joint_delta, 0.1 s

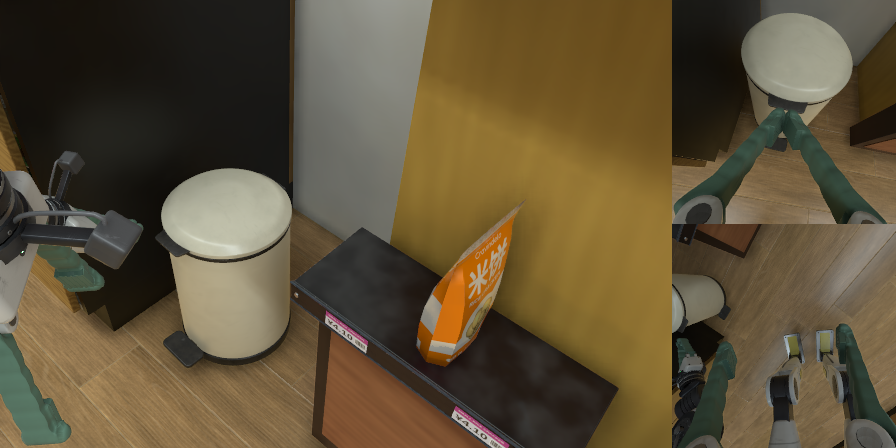R joints 30 1 -57 101 21 -96 36, 348 34 714, 8 10 -99, 0 -100 -10, 124. L joints 15 -5 12 43 28 12 30, 279 461 432, 49 56 -67, 75 -66 0, 0. Torso joints 458. Camera 527 -262 1142, 9 72 -69, 100 -7 6

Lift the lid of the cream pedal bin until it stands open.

R519505493512497492511500 L502498496528499488497500 T476
